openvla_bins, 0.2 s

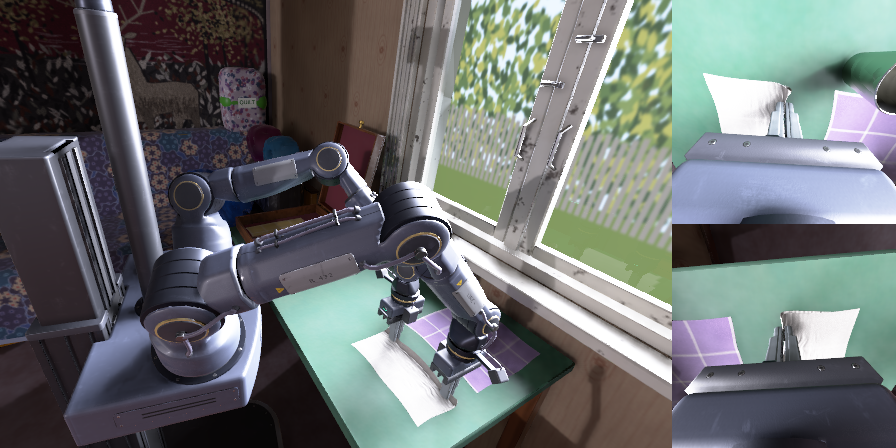R 249 373 749, -10 90 43, -86 14 -49, 3. L 156 295 891, -10 90 43, 86 -14 49, 2. Base. Camera 669, 6 -89 -45

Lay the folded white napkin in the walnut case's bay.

127 122 124 128 130 125 0 126 122 124 129 129 126 0 128 128 128
